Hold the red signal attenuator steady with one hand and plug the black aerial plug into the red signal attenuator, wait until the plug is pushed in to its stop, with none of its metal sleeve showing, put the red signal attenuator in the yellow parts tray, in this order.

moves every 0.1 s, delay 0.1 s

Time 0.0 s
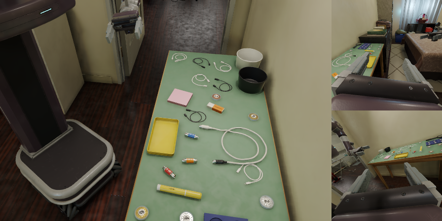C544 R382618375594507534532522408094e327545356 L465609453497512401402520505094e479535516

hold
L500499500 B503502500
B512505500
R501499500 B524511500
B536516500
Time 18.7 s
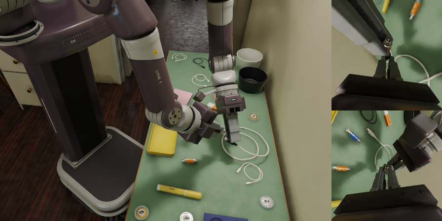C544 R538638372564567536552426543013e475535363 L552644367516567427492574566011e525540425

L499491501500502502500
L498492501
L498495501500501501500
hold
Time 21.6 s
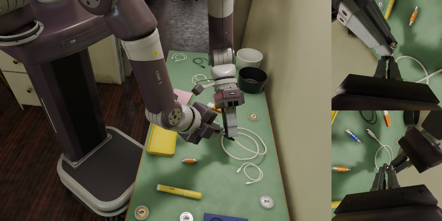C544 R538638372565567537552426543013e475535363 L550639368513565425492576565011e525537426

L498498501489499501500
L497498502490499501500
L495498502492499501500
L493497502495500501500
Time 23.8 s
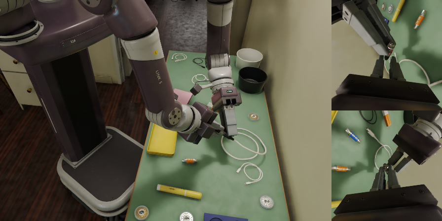C544 R538637372565567536552426543013e475535363 L549639368513552416489585551024e527543428

hold
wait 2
L502496504
R499498501 L505494510
R500495504498501500500 L509491519
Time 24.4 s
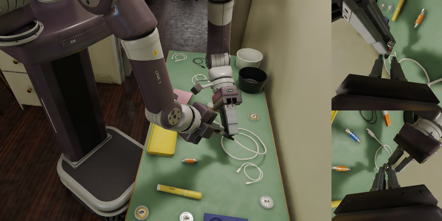C544 R538637372565567537552426543013e475535363 L551638370513552416489585551024e528542430

R502490509495501501500 L510489529500500501506
R505481517490502501500 L510489539
R507473523485503502500 L508490546500500500507
R507468528482504503500 L507490548
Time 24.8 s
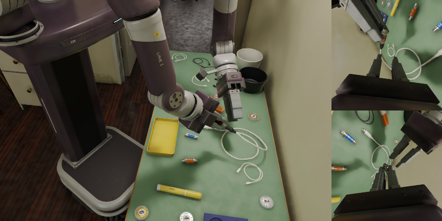C544 R540630377565572525555433551013e476525373 L555634386513552416489585551035e534537441

R508465530482504503500 L507490548500500500505
R507467528483504502500 L506491544
R507470524484503502500 L505492539
R506473521486503502500 L504493535500500500504
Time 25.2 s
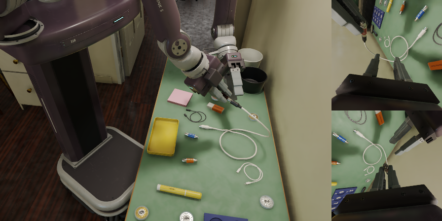C544 R544617389563578502560450563013e473511391 L558631405514552416489585551040e538533457

R505475520488503502500 L504494531
R504478518489502502500 L504494528
R504478517489502502500 L504494527500501500504
R505476518487503501500 L504494528
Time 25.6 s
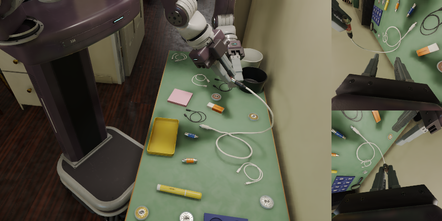C544 R546607397560579487563463568013e471504403 L560628418513552416489585551048e540531468

R505472521485504501500 L504494530
R504469523483504502500 L503494527
R502464524482505503500 L502495520
R497459519483507503500 L501497511
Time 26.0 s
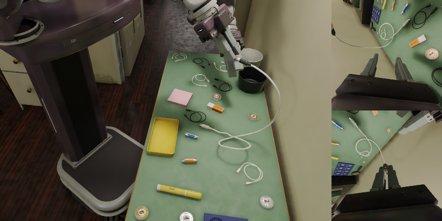C544 R549594407557575466568481571013e469500415 L562626429513552416489585551048e540529478

R489454510484509503500 L500498504
R480453498486511503500
R471455485490513503500
R464467475495513502500
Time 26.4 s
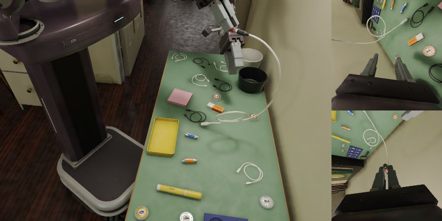C544 R542575408547569445578497563013e462494420 L562626430513552416489585551048e540529479

R459483468498512501500
R460502468500510501500
R466522475501507501500
R472537483501504501500
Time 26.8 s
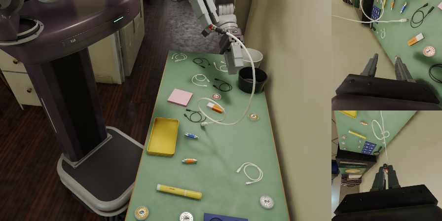C544 R526575396539569439585499553013e456487416 L562626430513552416489585551048e540529479

R477545488501502501500
R479547491502501501500
R480547492502500501500
R480546492502500501500 L498499500
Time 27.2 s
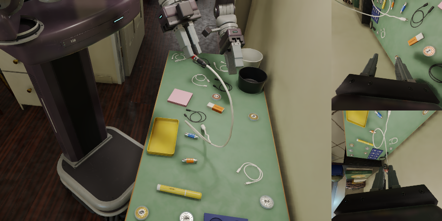C544 R517595392536571440586499551013e462494417 L562626430513552416489585551048e540529479

R479546492502500501500
R480546492503500501500
R481546492503500501500
R480547493502499501500
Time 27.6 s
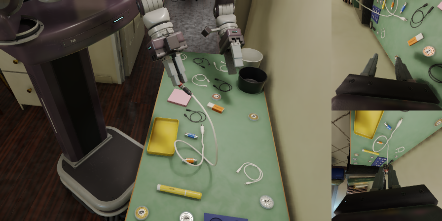C544 R509616389534574442586499550013e471506417 L562626430513552416489585551048e540529479

R480546493502499501500e521536501 Le499501500
R480546493502500501500e520538499
R481546493503500501500e517540498
R483545493
